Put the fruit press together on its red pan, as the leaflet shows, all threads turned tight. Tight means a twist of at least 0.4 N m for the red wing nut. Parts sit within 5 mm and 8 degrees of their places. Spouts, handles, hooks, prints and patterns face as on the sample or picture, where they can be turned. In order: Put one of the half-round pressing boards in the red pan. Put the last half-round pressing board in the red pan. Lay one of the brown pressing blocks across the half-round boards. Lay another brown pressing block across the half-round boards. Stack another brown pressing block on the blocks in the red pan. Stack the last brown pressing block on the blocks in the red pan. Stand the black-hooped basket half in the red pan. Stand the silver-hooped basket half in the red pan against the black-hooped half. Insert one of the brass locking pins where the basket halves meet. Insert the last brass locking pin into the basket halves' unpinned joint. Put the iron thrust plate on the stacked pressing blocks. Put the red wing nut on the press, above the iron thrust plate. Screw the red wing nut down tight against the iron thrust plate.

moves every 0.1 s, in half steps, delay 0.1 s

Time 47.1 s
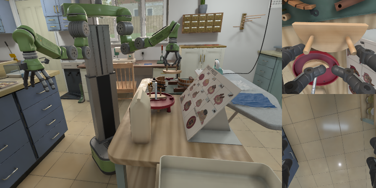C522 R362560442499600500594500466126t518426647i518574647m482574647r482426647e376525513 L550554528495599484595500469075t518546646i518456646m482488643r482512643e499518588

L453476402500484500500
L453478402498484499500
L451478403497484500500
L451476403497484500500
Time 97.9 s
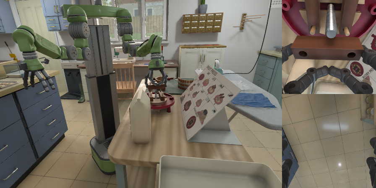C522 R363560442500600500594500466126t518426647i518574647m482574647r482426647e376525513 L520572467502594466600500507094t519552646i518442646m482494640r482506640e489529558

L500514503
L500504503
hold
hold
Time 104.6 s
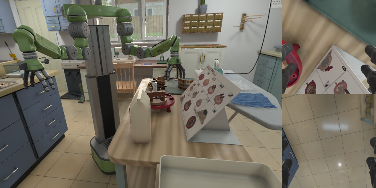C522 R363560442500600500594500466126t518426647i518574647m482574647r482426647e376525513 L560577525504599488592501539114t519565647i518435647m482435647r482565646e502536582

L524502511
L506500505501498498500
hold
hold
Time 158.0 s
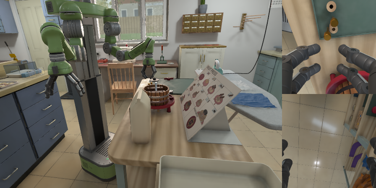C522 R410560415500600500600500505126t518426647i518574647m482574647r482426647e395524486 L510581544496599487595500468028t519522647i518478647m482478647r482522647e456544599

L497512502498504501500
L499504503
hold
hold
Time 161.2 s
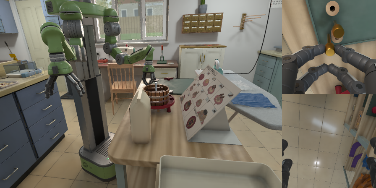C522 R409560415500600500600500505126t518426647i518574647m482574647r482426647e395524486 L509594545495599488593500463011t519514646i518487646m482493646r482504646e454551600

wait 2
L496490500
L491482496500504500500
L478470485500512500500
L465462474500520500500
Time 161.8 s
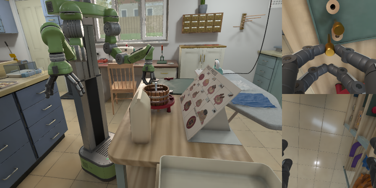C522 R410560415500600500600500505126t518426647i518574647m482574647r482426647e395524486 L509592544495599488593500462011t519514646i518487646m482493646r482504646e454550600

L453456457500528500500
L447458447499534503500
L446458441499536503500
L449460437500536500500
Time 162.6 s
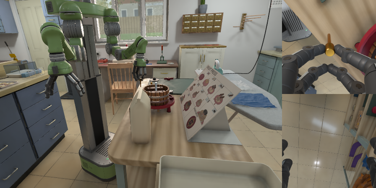C522 R409560415500600500600500505126t518426647i518574647m482574647r482426647e395524486 L491576522490599492567501426011t519514646i518487646m482493646r482504646e455539587

L479466422500536500500
L487466420498536501500
L496468420497536499500
L502470421497536499500
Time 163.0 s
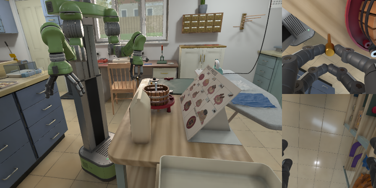C522 R410560415500600500600500505126t518426647i518574647m482574647r482426647e395524487 L486570505487599495545501411011t519514646i518487646m482493646r482504646e459531573

L506474425497534499500
L512478431497532499500
L514486439497530499500
L515492448497524499500
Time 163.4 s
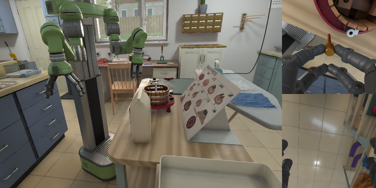C522 R410560415500600500600500505126t518426647i518574647m482574647r482426647e395524487 L487565489486599498521501402011t519514646i518487646m482493646r482504646e463523558

L513502463497518499500
L511506475497514499500
L508508489
L503506498499502498500
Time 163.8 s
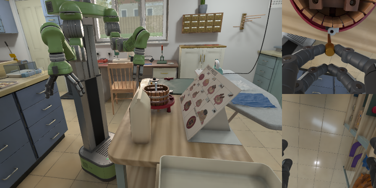C522 R410560415500600500600500505126t518426647i518574647m482574647r482426647e395524487 L490565479486599500506501400011t519514646i518487646m482493646r482504646e467518548

L500504504499500498500
hold
hold
hold
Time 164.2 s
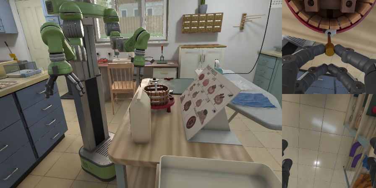C522 R409560415500600500600500505126t518426647i518574647m482574647r482426647e395524487 L490566479486599500505501400011t519514646i518487646m482493646r482504646e467518548

L498502505496500500500
L499506507494500501500
L499508507
L498506505
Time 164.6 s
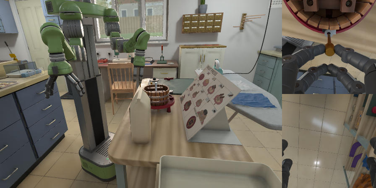C522 R409560415500600500600500505126t518426647i518574647m482574647r482426647e395524487 L490567479486599498505498400011t519514646i518487646m482493646r482504646e467520549

L497506504
L499508503
L499510503
L498512505
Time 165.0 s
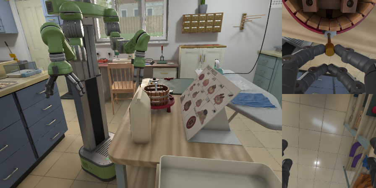C522 R409560415500600500600500505126t518426647i518574647m482574647r482426647e395524487 L490569479486599497505498400011t519514646i518487646m482493646r482504646e467522550

L498518505
L498522505
L499524503
L497526504
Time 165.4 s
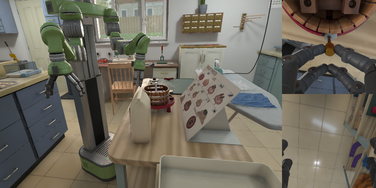C522 R410560415500600500600500505126t518426647i518574647m482574647r482426647e395524487 L490572479486599497505498400011t519514646i518487646m482493646r482504646e467524550

L497526504
L498526505
L500524504
L500524504
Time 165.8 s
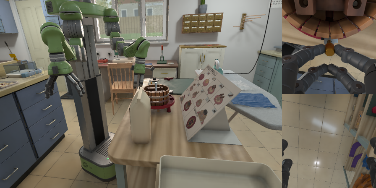C522 R410560415500600500600500505126t518426647i518574647m482574647r482426647e395524487 L490578479486599497505498400011t519514646i518487646m482493646r482504646e466526550

L499516503
L497508504
hold
hold
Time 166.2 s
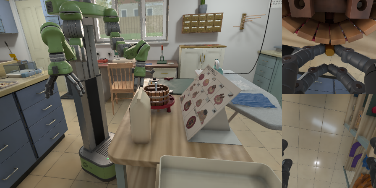C522 R410560415500600500600500505126t518426647i518574647m482574647r482426647e395524487 L490582479486599497505498400011t519514646i518487646m482493646r482504646e466528551

hold
Lt500497499i500506498m500505498r500495498
Lt500501500i500501500m500501500r500499500
Li500499500m500499500r500501500
Lt500501500i500498500m500498500r500502500
Lt500502500i500498500m500498500r500502500
Lt500503500i500497500m500497500r500503500
Lt500506500i500494500m500491500r500511500
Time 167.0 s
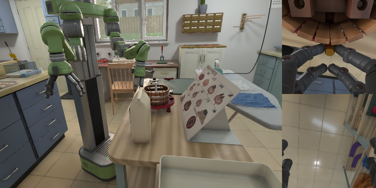C522 R410560415500600500600500505126t518426647i518574647m482574647r482426647e395524487 L490582479486599497505498400016t519517647i518485647m482490646r482507647e466528551

Lt500504500i500496500m500491500r500513500
Lt500501500i500497500
Lm500496500
hold
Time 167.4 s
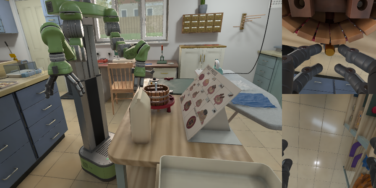C522 R409560415500600500600500505126t518426647i518574647m482574647r482426647e395524487 L490582479486599497505498400024t519521647i518481647m482481646r482518647e466528551

hold
L498488505
L500474509500496500500
L507450526499488503500
L514436545499478503500t500502500i500498500m500498500r500502500
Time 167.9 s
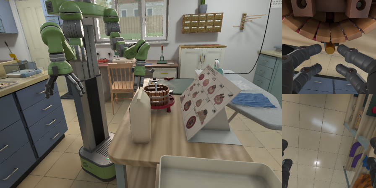C522 R410560415500600500600500505126t518426647i518574647m482574647r482426647e395524487 L490580479486599497506498400024t519520647i518480647m482480646r482520647e466528551

L520446569499470503500
L526468587500464504500
L530490595501460506500
L532502594501460506500
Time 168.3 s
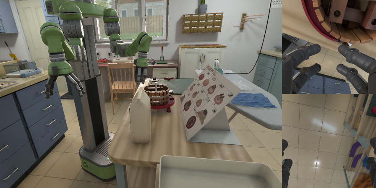C522 R409560415500600500600500505126t518426647i518574647m482574647r482426647e395524487 L494570491485599493526497403027t519522647i518479647m482479646r482521647e467529561

L529512594501460506500
L529518594500460504500
L529522594500460504500
L529524594500460504500
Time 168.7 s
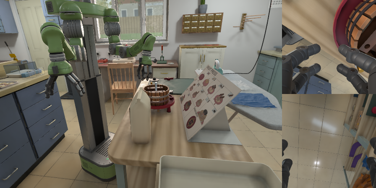C522 R410560415500600500600500505126t518426647i518574647m482574647r482426647e395524487 L502572512485598487555498417028t519522647i518478647m482478646r482522647e465536580

L529524594500460504500
L529526594500462504500
L528524592498462505500
L528524587497462504500
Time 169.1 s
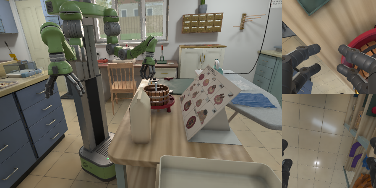C522 R409560415500600500600500505126t518426647i518574647m482574647r482426647e395524487 L508577531486597482576499435028t519522647i518478647m482478646r482522647e462541593

L525522582499464503500
L522520572499470503500
L517514559498476501500
L514510545500482500500
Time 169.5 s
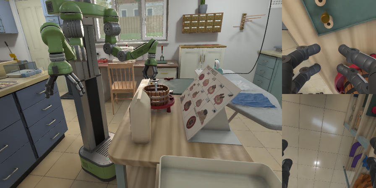C522 R409560415500600500600500505126t518426647i518574647m482574647r482426647e395524486 L513581545488597477589500454028t519522647i518478647m482478646r482522647e459544600

L509506529500488500500
L504504516500494500500
L500502509
hold
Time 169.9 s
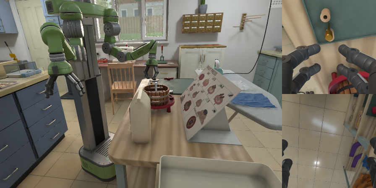C522 R409560415500600500600500505126t518426647i518574647m482574647r482426647e395524486 L515583551490597476593500463028t519522647i518478647m482478646r482522647e457546603

hold
hold
L498512501
L499526503
Re502502499 L499538503e493504504
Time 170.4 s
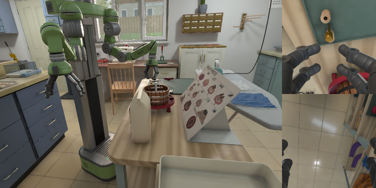C522 R409560415500600500600500505126t518426647i518574647m482574647r482426647e395524486 L515584551490597476593500462028t519522647i518478647m482478646r482522647e457546603

L499542503
L499534503
L497522504
hold
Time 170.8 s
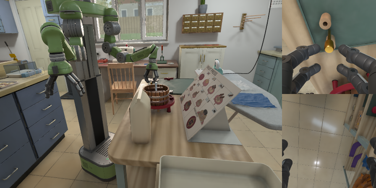C522 R409560415500600500600500505126t518426647i518574647m482574647r482426647e395524486 L515592551490597476593500462028t519522647i518478647m482478646r482522647e456548604

hold
hold
L499500503
Lt500497500i500504500m500502500r500497500
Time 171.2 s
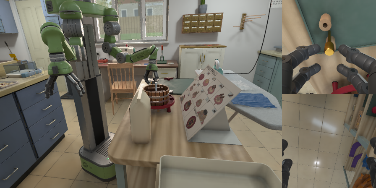C522 R409560415500600500600500505126t518426647i518574647m482574647r482426647e395524486 L515593551490597476593500462028t519522647i518478647m482478646r482522647e456549604

L500500504t500495500i500506500m500505500r500494500
Lt500495500
Lt500495500i500506500m500505500r500494500
Lt500495500i500506500m500505500r500494500
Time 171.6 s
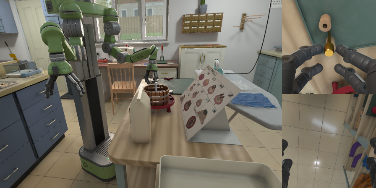C522 R410560415500600500600500505126t518426647i518574647m482574647r482426647e395524486 L515593551490597476593500462018t519517647i518483647m482482646r482517647e456549604

Lt500495500i500506500m500505500r500494500
Lt500499499i500501499m500505500r500494499
Lt500500499i500501499m500505500r500494499
Lm500505500r500494500
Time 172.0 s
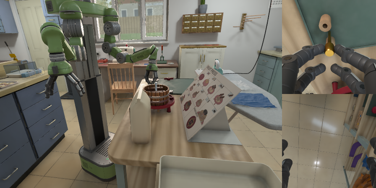C522 R409560415500600500600500505126t518426647i518574647m482574647r482426647e395524486 L515593551490597476593500462013t519515647i518486647m482488647r482510647e456549604

Lm500505500
Lm500505500r500496500
Li500503499m500501499r500498499
Lt500496499i500508497m500506497r500494497
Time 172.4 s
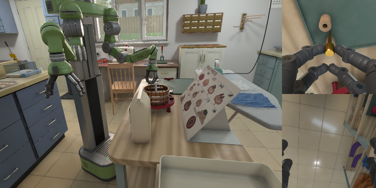C522 R410560415500600500600500505126t518426647i518574647m482574647r482426647e395524486 L515593551490597476593500462014t519515647i518486647m482492647r482506647e456549604

Lt500493498i500512496m500509495r500490495
Lt500493497i500510496
Lt500492497i500510496m500509496
Lr500491496
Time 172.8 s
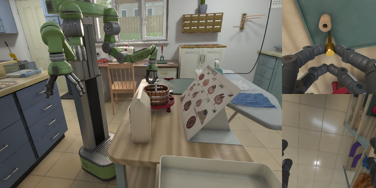C522 R409560415500600500600500505126t518426647i518574647m482574647r482426647e395524486 L515593551490597476593500462011t519515646i518488646m482493646r482505646e456549604

hold
hold
L498490501500498500500e507506496
L500478500
L506458494500490500500
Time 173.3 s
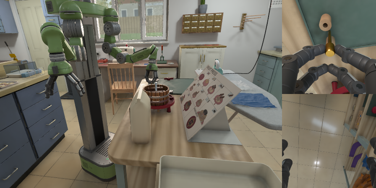C522 R409560415500600500600500505126t518426647i518574647m482574647r482426647e395524486 L515592551491597476593500463011t519514646i518488646m482493646r482505646e456549604

L514442488500482500500
L518444483500474500500
L521454479500468500500
L521466479498464501500
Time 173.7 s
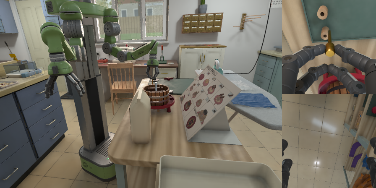C522 R409560415500600500600500505126t518426647i518574647m482574647r482426647e395524486 L518582548494597475597500477011t519514646i518488646m482493646r482505646e458545602

L521470479498464501500
L522474478500464500500
L522478478500466500500
L521482479500468500500
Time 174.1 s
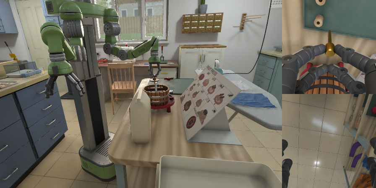C522 R410560415500600500600500505126t518426647i518574647m482574647r482426647e395524486 L523576543500597474600501502011t519514646i518488646m482493646r482505646e461541599

L517484481499470498500
L512488489499478498500
L507492496500488500500
L503496501500494500500
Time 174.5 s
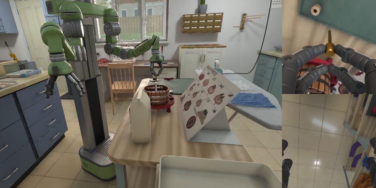C522 R410560415500600500600500505126t518426647i518574647m482574647r482426647e395524486 L526574539505597475598500521011t519514646i518488646m482493646r482505646e463539597

hold
hold
hold
B501496500
B505486500
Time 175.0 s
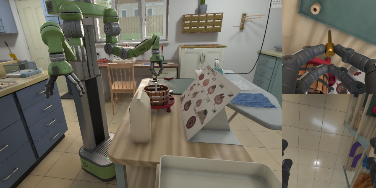C522 R409560415500600500600500505126t518426647i518574647m482574647r482426647e395524486 L527573539506597475597500522011t519514646i518488646m482493646r482505646e464539596

B511472500
B516461499
B518455499
B517458499
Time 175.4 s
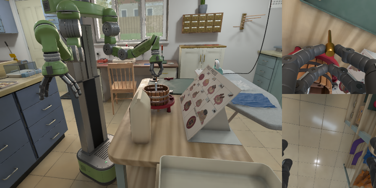C522 R408559404500600499600500505126t518426647i518574647m482574647r482426647e393524476 L525573528505596474598501522011t519514646i518488646m482493646r482505646e462539586

B513467500
B507482500
hold
hold
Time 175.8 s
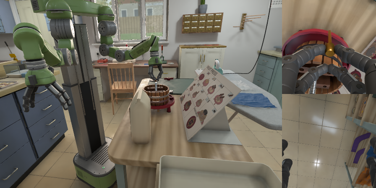C522 R405562387500600501600500505126t518426647i518574647m482574647r482426647e391524462 L522574511506597476598500522011t519514646i518488646m482493646r482505646e460539571

hold
hold
hold
hold
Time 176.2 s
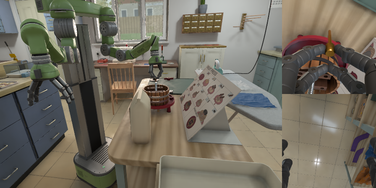C522 R406559393500600499600500505126t518426647i518574647m482574647r482426647e391524462 L523573516505596474598501522011t519514646i518488646m482493646r482505646e460539572

hold
hold
hold
hold
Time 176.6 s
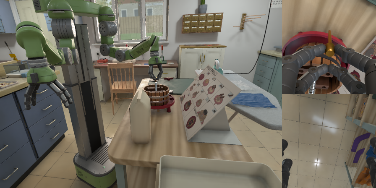C522 R405561389500600500600500505126t518426647i518574647m482574647r482426647e391524462 L523574513506597475598500522011t519514646i518488646m482493646r482505646e460539571

L503498505500496500500
L508498498500492500500
R498502497 L518494495500484500500
L529490498500476500500
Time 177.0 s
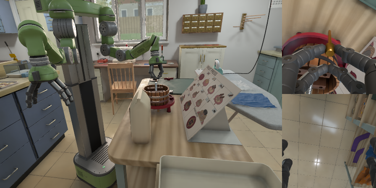C522 R405560391500600500600500505126t518426647i518574647m482574647r482426647e391524462 L524573514506597475597500526011t519514646i518488646m482493646r482505646e460539571

L537488500500468500500
L542488502500464500500
L545484498499460498500
L544482493499460498500i500509497
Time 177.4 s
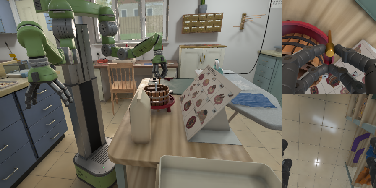C522 R405560390500600500600500505126t518426647i518574647m482574647r482426647e391524462 L532571513511597477588501547011t519514646i518488646m482493646r482505646e464537569

L542484485499460498500
L539484480500460500500
L536482475500460500500
L534482471499462498500
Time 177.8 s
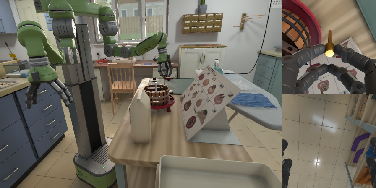C522 R405560390500600500600500505126t518426647i518574647m482574647r482426647e391524462 L541568510517597482571501571011t519514646i518487647m482493646r482505646e470532564

L531484469501462497500
L524484466499460498500
L518484462499460498500
L513486458499462498500
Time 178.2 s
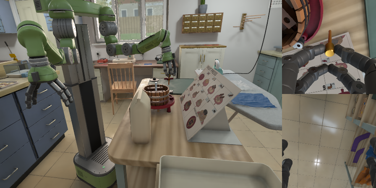C522 R405560390500600500600500505126t518426647i518574647m482574647r482426647e391524462 L548565502522597488548500588011t519514646i518487647m482493646r482505646e475526557

L509488456500462500500
L504490454500462500500
L501492456499462498500
L498494460499464498500
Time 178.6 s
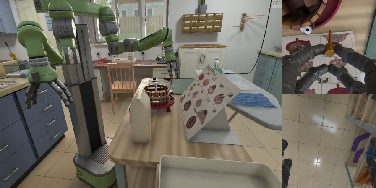C522 R405560390500600500600500505126t518426647i518574647m482574647r482426647e391524462 L550563493525597495522500597011t519514646i518487647m482493646r482505646e478519549

L494498464499468498500
L494500469499472498500
L494504478500478500500
L496504484500484500500
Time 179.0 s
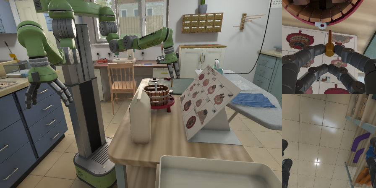C522 R405560390500600500600500505126t518426647i518574647m482574647r482426647e391524462 L549563485526597501500499600011t519514646i518487647m482493646r482505646e480513541

L496506493
L497506499497496499500
hold
hold
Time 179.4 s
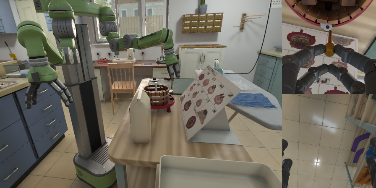C522 R405560390500600500600500505126t518426647i518574647m482574647r482426647e391524462 L549565483526597502494500600011t519514646i518487647m482493646r482505646e480512539

L499496503500500500500
L499498503
hold
hold
